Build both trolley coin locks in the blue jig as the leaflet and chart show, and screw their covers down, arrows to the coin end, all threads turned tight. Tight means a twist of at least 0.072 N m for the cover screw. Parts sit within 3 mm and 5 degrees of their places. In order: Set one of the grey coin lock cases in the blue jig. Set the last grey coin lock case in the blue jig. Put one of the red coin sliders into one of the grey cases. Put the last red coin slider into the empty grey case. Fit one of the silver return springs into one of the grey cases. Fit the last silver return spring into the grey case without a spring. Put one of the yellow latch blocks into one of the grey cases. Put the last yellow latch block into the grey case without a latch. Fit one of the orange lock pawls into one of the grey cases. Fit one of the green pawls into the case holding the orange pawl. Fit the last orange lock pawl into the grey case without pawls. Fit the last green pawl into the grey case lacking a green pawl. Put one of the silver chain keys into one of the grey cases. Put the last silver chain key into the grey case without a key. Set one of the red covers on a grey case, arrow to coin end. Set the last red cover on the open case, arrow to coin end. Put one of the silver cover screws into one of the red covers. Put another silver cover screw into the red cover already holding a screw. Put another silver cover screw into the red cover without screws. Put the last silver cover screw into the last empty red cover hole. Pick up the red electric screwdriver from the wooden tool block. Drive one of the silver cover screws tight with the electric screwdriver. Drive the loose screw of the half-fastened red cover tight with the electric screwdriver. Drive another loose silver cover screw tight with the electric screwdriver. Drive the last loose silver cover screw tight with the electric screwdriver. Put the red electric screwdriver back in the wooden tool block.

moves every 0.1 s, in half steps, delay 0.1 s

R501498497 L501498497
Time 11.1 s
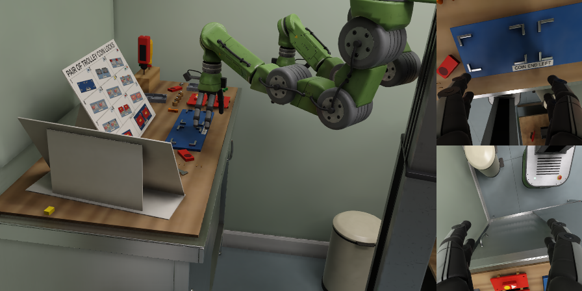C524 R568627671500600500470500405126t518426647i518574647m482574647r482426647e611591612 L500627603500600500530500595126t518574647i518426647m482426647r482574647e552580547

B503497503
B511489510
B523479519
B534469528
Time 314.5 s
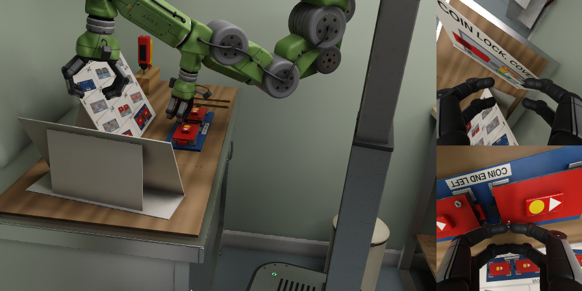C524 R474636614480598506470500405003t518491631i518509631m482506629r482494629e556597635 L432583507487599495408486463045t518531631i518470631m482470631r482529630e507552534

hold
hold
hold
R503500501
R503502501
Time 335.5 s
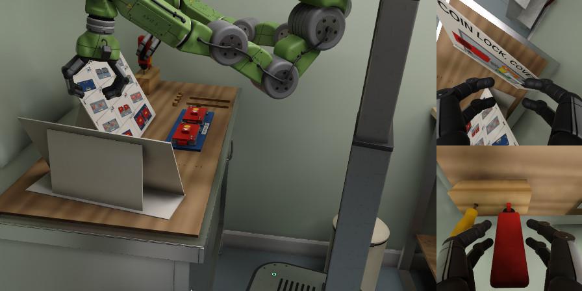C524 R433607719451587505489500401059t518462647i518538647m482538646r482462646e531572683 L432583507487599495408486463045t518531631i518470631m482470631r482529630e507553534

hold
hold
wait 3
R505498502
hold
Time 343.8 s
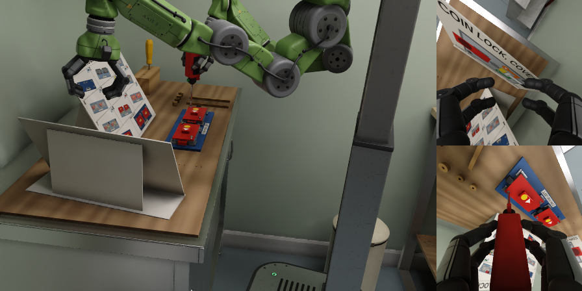C524 R484601656461587470562500421035t518475646i518526646m482526646r482475646e568592658 L433583507487599495408486463045t518531631i518470631m482470631r482529630e507552534

hold
hold
hold
R503510501
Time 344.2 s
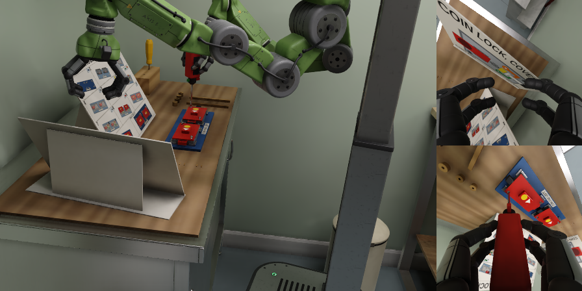C524 R484601656461587470562500421035t518475646i518526646m482526646r482475646e568592658 L433583507487599495408486463045t518531631i518470631m482470631r482529630e507552534

hold
hold
hold
hold
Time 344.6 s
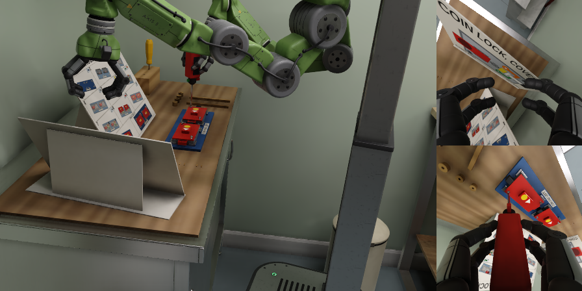C524 R484601656461587470562500421035t518475646i518526646m482526646r482475646e568593658 L433583507487599495408486463045t518531631i518470631m482470631r482529630e507552534

hold
hold
hold
hold
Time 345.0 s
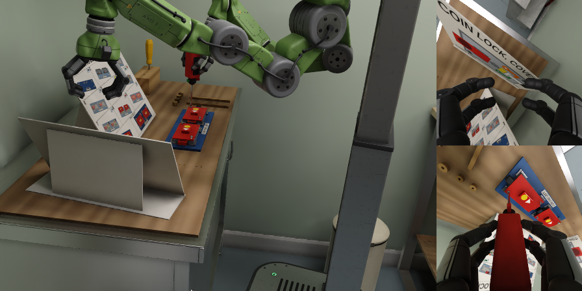C524 R484601656461587470562500421035t518475646i518526646m482526646r482475646e568593658 L433583507487599495408486463045t518531631i518470631m482470631r482529630e507552534

R503510501
hold
hold
hold
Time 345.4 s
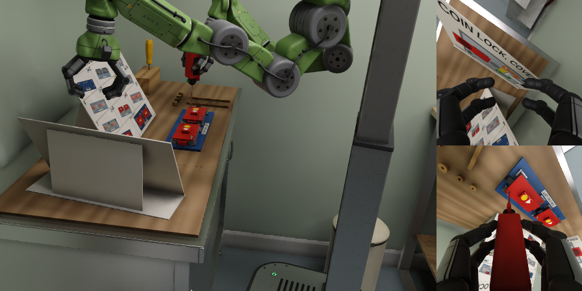C524 R484601656461587470562500421035t518475646i518526646m482526646r482475646e568593658 L433583507487599495408486463045t518531631i518470631m482470631r482529630e507552534

hold
hold
hold
hold
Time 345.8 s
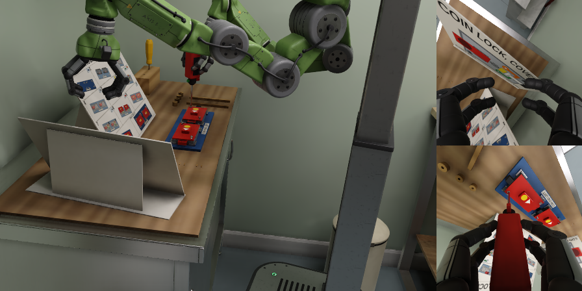C524 R484602656461587470562500422035t518475646i518526646m482526646r482475646e568593658 L433583507487599495408486463045t518531631i518470631m482470631r482529630e507552534

hold
hold
hold
hold
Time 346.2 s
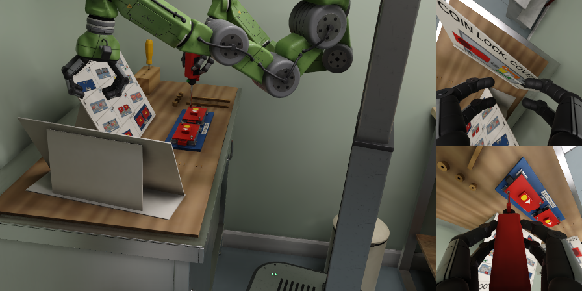C524 R484602656461587469563500422035t518475646i518525646m482526646r482475646e568593658 L432583507487599495408486463045t518531631i518470631m482470631r482529630e507552534

hold
hold
hold
hold
hold
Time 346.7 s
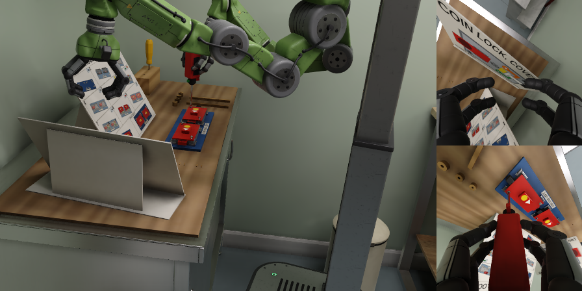C524 R484602656461587469563501422035t518474646i518525646m482526646r482475646e568593658 L433583507487599495408486463045t518531631i518470631m482470631r482529630e507552534

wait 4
R503502501
R503496501499502498500
R503496501499496498500
R501496502500488500500
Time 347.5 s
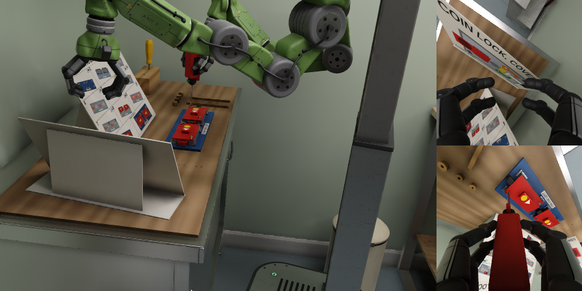C524 R484601656463587468564500424035t518474646i518525646m482525646r482475646e568592659 L432583507487599495408486463045t518531631i518470631m482470631r482529630e507552534

R503496503500482500500
R503494503500480500500
R503494503500486500500
R503494501
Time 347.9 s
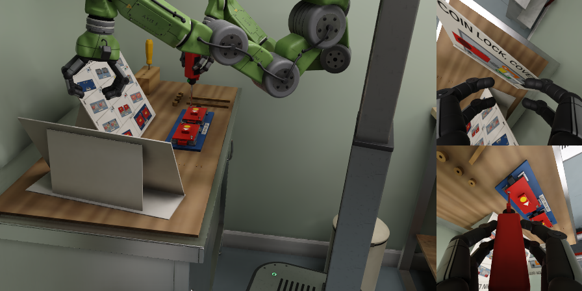C524 R484601656466587464573500432035t518474646i518525646m482525646r482474646e567590660 L432583507487599495408486463045t518531631i518470631m482470631r482529630e507552534

R504492501
R504488501
hold
hold
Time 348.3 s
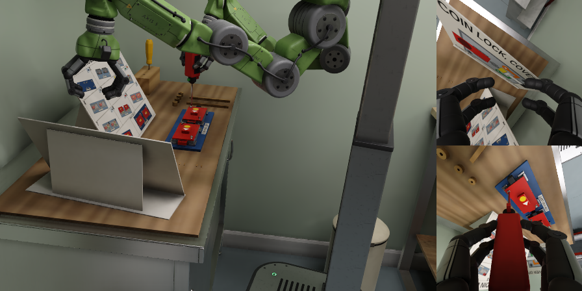C524 R484600656467587464574500432035t518475646i518525646m482525646r482474646e566588660 L432583507487599495408486463045t518531631i518470631m482470631r482529630e507552534

hold
R503488501
R504478501
R507468491500502500500
R511464477500504500500
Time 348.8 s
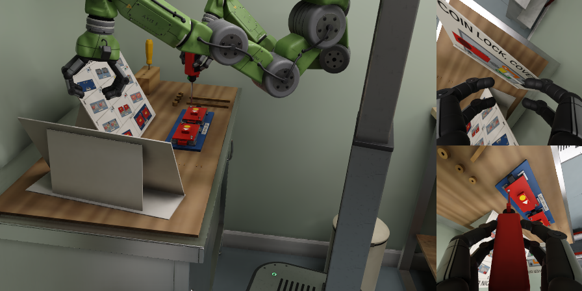C524 R484598656467587464574500432035t518475646i518525646m482525646r482474646e566587660 L432583507487599495408486463045t518531631i518470631m482470631r482529630e507552534

R520464453500508500500
R526472429500512500500
R531484413498514501500e515526465 Le498498501
R533496408498514501500
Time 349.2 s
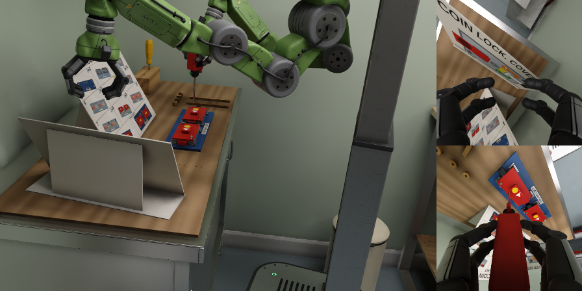C524 R487592645465587467569500427035t518475646i518525646m482525646r482474646e568587654 L432583507487599495408486463045t518531631i518470631m482470631r482529630e507552534

R530510417498514501500
R524518434500510500500
R516528461499506498500
R509526482
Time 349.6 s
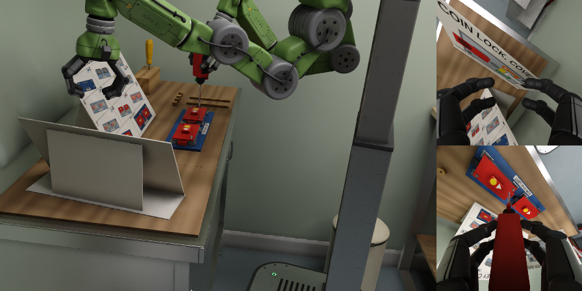C524 R492594629462587470562500422035t518475646i518525646m482525646r482474646e572594649 L432583507487599495408486463045t518531631i518470631m482470631r482529630e507552534

R505516496
hold
hold
hold
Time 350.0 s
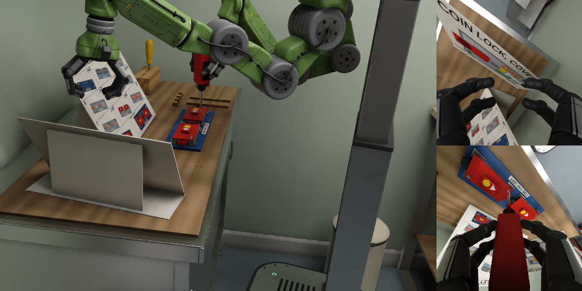C524 R493598627462587470562500421035t518475646i518525646m482525646r482474646e572596649 L432583507487599495408486463045t518531631i518470631m482470631r482529630e507552534

R504502501501502502500e508500499
R503506501e508506499 Le498498501
R502506499
R503504501501500502500
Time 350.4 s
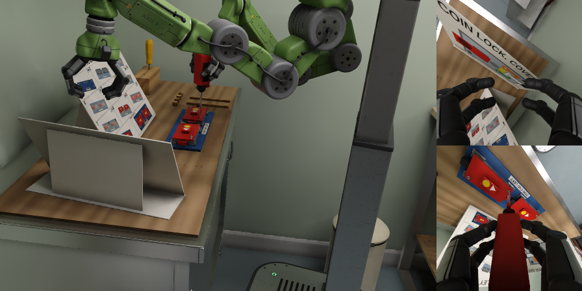C524 R493599627461587470561500421035t518475646i518525646m482525646r482474646e574597649 L432583507487599495408486463045t518531631i518470631m482470631r482529630e507552534

R503504501
R503506501
R503504501
R505502502
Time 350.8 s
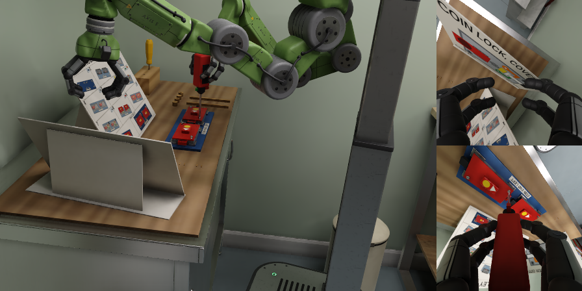C524 R492600627460587471561501421035t518475646i518525646m482525646r482474646e574598649 L432583507487599495408486463045t518531631i518470631m482470631r482529630e507552534

R505502502
hold
hold
R503504501
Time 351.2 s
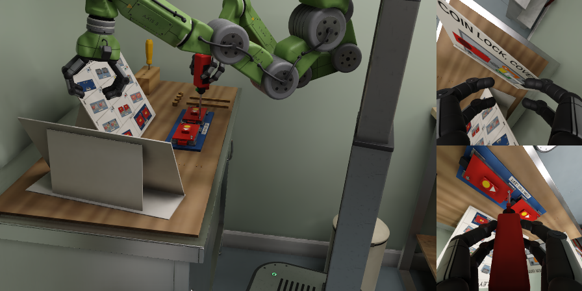C524 R493600627460587471561501421035t518475646i518525646m482525646r482474646e574598649 L433583507487599495408486463045t518531631i518470631m482470631r482529630e507552534

R503506501
R503508501
R503510501
hold
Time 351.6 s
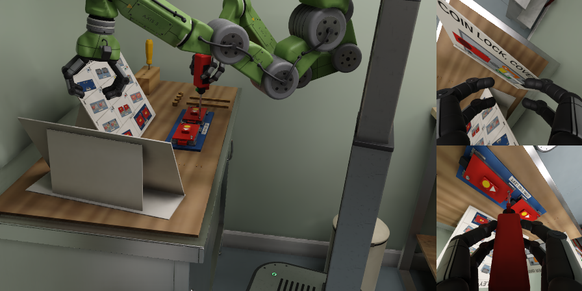C524 R493600627460587470561501421035t518475646i518525646m482525646r482474646e574599649 L433583507487599495408486463045t518531631i518470631m482470631r482529630e507552534

R501510502
hold
hold
R503510501
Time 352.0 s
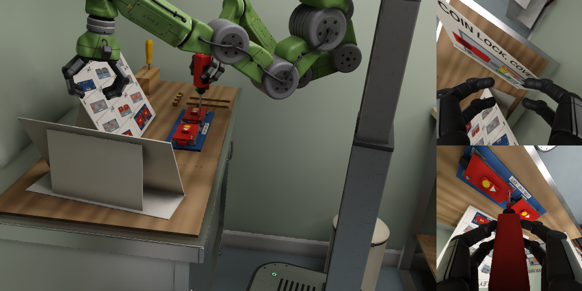C524 R493601627460587470561501421035t518475646i518525646m482525646r482474646e574599649 L433583507487599495408486463045t518531631i518470631m482470631r482529630e507552534

hold
R503510501
hold
hold
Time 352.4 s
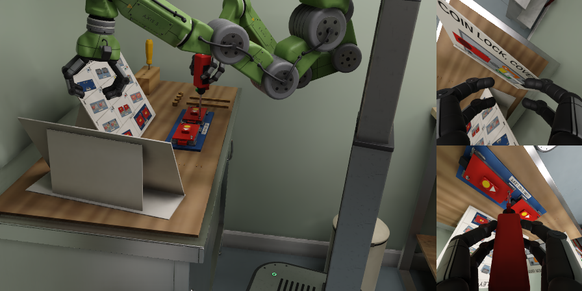C524 R493601627460587470561501421035t518475646i518525646m482525646r482474646e574599649 L433583507487599495408486463045t518531631i518470631m482470631r482529630e507552534

hold
R503510501
hold
hold
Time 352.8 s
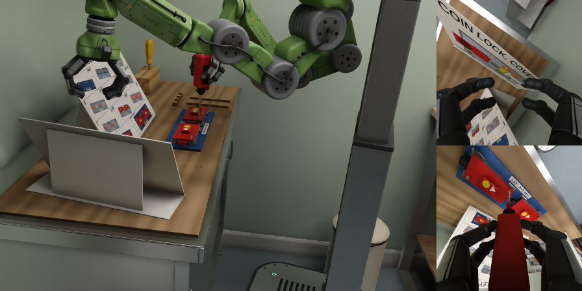C524 R493601627460587470561501421035t518475646i518525646m482525646r482474646e574599649 L433583507487599495408486463045t518531631i518470631m482470631r482529630e507552534

hold
hold
R503510501t500535483i499453472
hold
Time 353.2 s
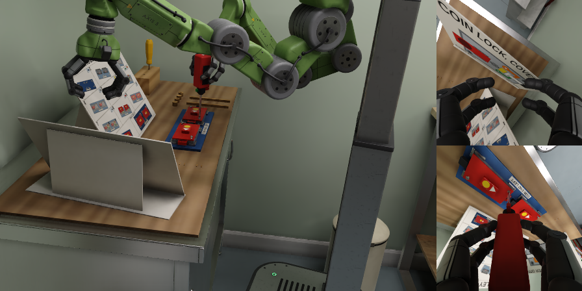C524 R493601627460587470561501421035t518475646i518525646m482525646r482474646e574599649 L433583507487599495408486463045t518531631i518470631m482470631r482529630e507552534

hold
hold
R501510502
hold
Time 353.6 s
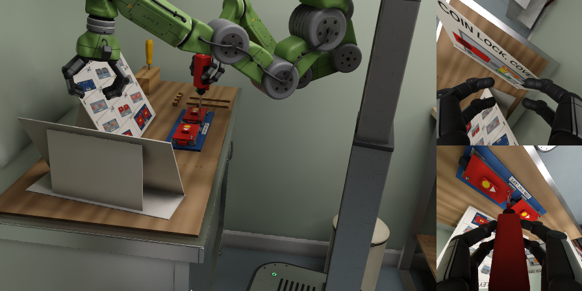C524 R493601627460587470561501421035t518475646i518525646m482525646r482474646e574599649 L433583507487599495408486463045t518531631i518470631m482470631r482529630e507552534

hold
hold
R503510501
hold
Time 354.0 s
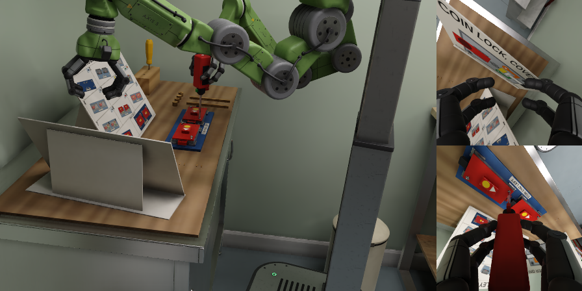C524 R493601627460587470561501421035t518475646i518525646m482525646r482474646e574599649 L433583507487599495408486463045t518531631i518470631m482470631r482529630e507552534

hold
hold
hold
R503510501
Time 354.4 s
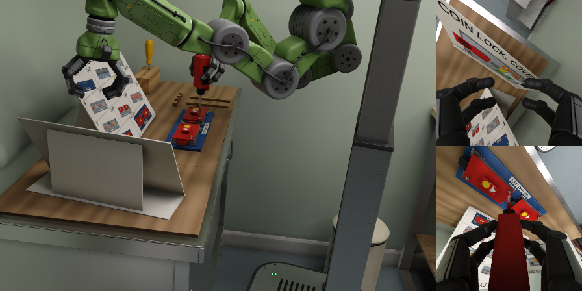C524 R493601627460587470561501421035t518475646i518525646m482525646r482474646e574599649 L433583507487599495408486463045t518531631i518470631m482470631r482529630e507552534

hold
hold
hold
hold
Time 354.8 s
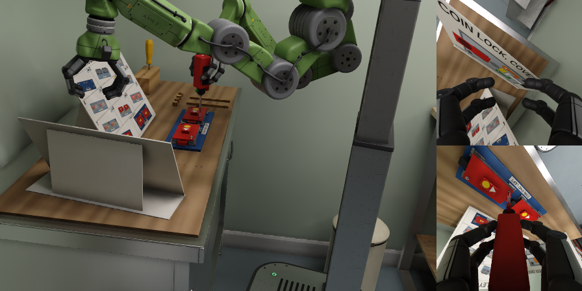C524 R493602627460587470561501421035t518475646i518525646m482525646r482474646e574599649 L433583507487599495408486463045t518531631i518470631m482470631r482529630e507552534

hold
R503508501
hold
hold
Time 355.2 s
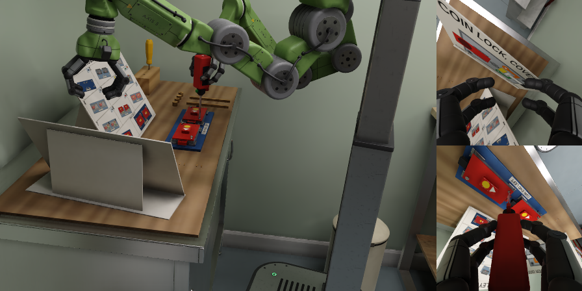C524 R493602627460587470561501421035t518474646i518525646m482525646r482474646e574599649 L433583507487599495408486463045t518531631i518470631m482470631r482529630e507552534

hold
hold
hold
hold
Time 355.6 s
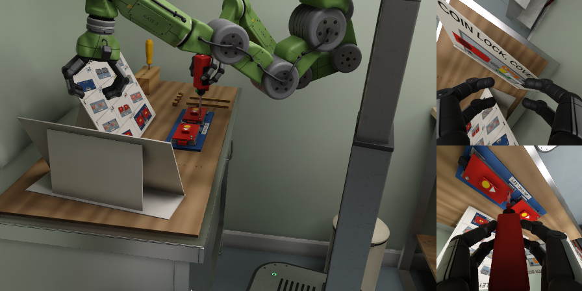C524 R493602627460587470562501421035t518474646i518525646m482525646r482475646e574599649 L433583507487599495408486463045t518531631i518470631m482470631r482529630e507552534

hold
Rt501535483i499453473m499453472r499547472
hold
Ri499455474m499453473r499547473
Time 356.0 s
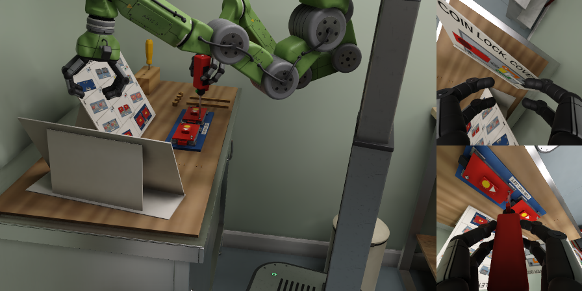C524 R493602627460587470563502422035t518474646i518524645m482525645r482475646e574599649 L432583507487599495408486463045t518531631i518470631m482470631r482529630e507552534

hold
hold
hold
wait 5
Ri499454474m499453473r499547472
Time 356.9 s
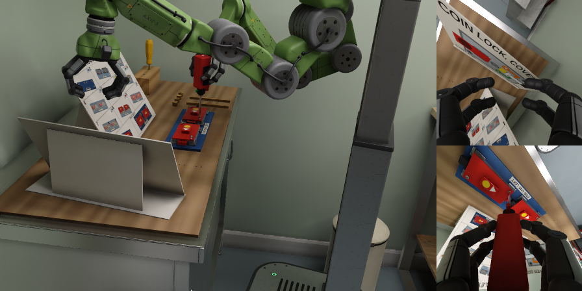C524 R493602627460587470563502422035t518474646i518525645m482525645r482475646e574599649 L433583507487599495408486463045t518531631i518470631m482470631r482529630e507552534

hold
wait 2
R503502501
R503498501
R503496503497496499500
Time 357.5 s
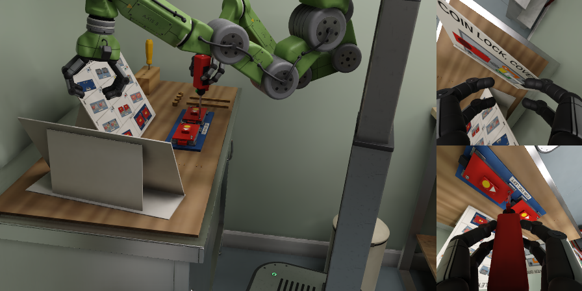C524 R493602627461587470563501422035t518474646i518525645m482525645r482475646e574599649 L432583507487599495408486463045t518531631i518470631m482470631r482529630e507552534

R503496503498488501500
R503496503500482500500
R503496503500480500500
hold
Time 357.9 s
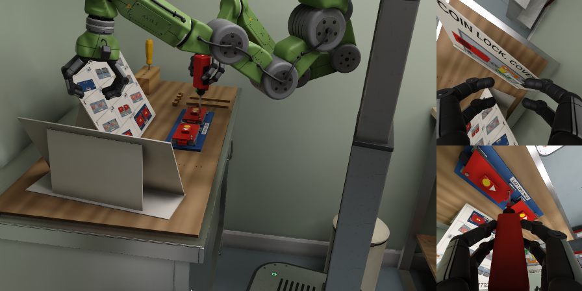C524 R492601627464587466570501429035t519474646i518525646m482525646r482474646e573597650 L432583507487599495408486463045t518531631i518470631m482470631r482529630e507552534

R503494501
R504490501
R504488501
hold
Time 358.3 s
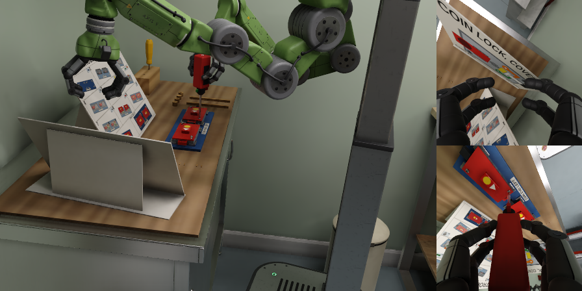C524 R493601627466587464573501431035t519474646i518525646m482525646r482474646e573596650 L432583507487599495408486463045t518531631i518470631m482470631r482529630e507552534

hold
hold
R503490501
R500482500500498500500
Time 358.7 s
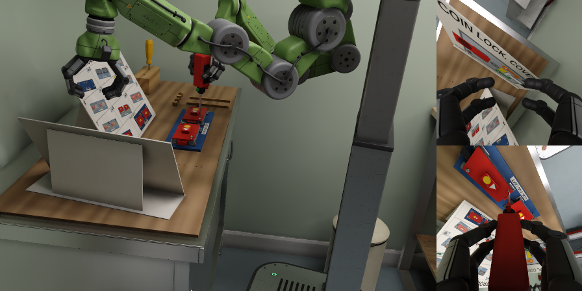C524 R492600627466587464573501431035t519474646i518525646m482525646r482474646e572596650 L432583507487599495408486463045t518531631i518470631m482470631r482529630e507552534

R492478490500492500500
R480480479500486500500
R465484466502474499500
R455488456500462500500
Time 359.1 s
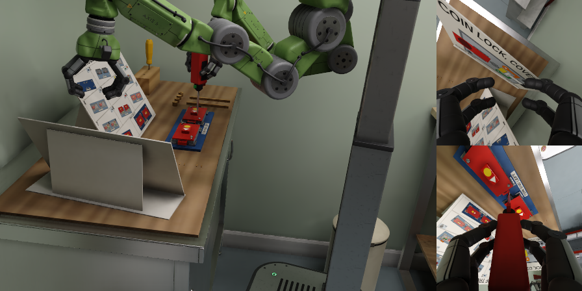C524 R489597624469587462577500437035t519474646i518525646m482525646r482474646e569593649 L433583507487599495408486463045t518531631i518470631m482470631r482529630e507552534

R452492453501460502500
R456498460499466503500
R471506472499476503500
R486510486499488503500
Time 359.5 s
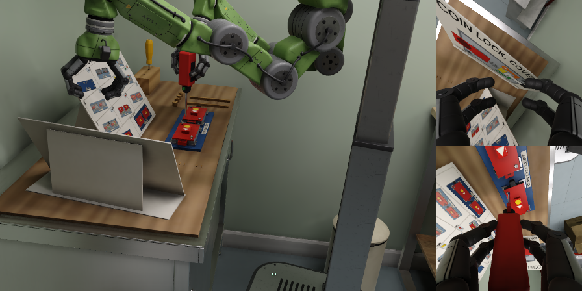C524 R479597614480587455592500460035t519474646i518525646m482525646r482474646e555586647 L432583507487599495408486463045t518531631i518470631m482470631r482529630e507552534

R499508496499496503500
hold
hold
hold
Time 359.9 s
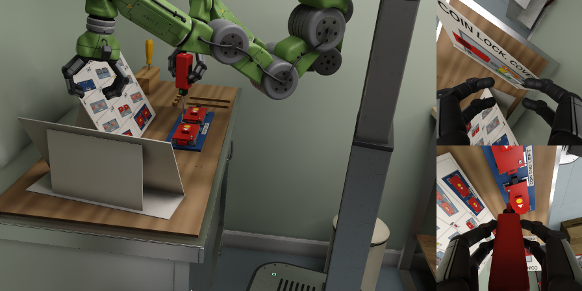C524 R479598614480587455592501462035t519474646i518525646m482525646r482474646e555587647 L433583507487599495408486463045t518531631i518470631m482470631r482529630e507552534

hold
hold
R504502499
R504508499
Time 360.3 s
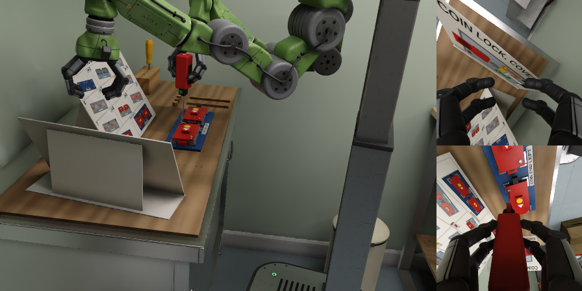C524 R478598613480587455592501462035t519474646i518525646m482525646r482474646e555587647 L432583507487599495408486463045t518531631i518470631m482470631r482529630e507552534

R503508501
R503506503
R503504503
R503504501
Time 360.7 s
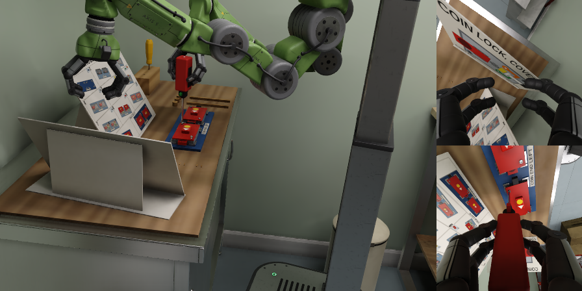C524 R478600613480587455592501462035t519474646i518525646m482525646r482474646e555588647 L432583507487599495408486463045t518531631i518470631m482470631r482529630e507552534

R503502501
hold
hold
hold
hold
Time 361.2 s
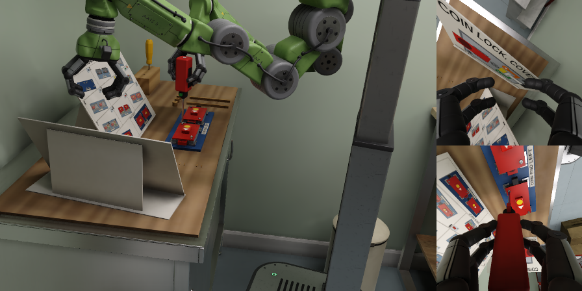C524 R478600613480587455592501462035t519474646i518525646m482525646r482474646e555589647 L432583507487599495408486463045t518531631i518470631m482470631r482529630e507552534

R503504501
R503506501
R503508501
R503510501
